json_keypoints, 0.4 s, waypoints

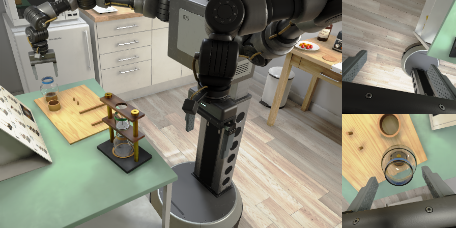R 572 -555 149, 0 0 -100, 98 -21 0, 80. L 472 431 380, 0 0 -100, 0 -100 0, 110. Base. Camera 881 794 820, -52 -64 -57, -79 61 5
{"right": {"points": [571.9, -554.9, 268.8, 522.8, -544.9, 148.9, 620.4, -565.6, 148.7]}, "left": {"points": [471.9, 430.9, 499.5, 471.8, 365.8, 379.6, 472.0, 495.8, 379.5]}, "base": [0.0, 0.0, 0.000]}

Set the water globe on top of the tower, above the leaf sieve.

{"right": {"points": [571.6, -554.9, 244.8, 542.4, -548.8, 124.8, 600.7, -561.8, 124.8]}, "left": {"points": [473.3, 430.2, 499.3, 473.2, 365.1, 379.3, 473.3, 495.1, 379.3]}, "base": [0.0, 0.0, -0.001]}
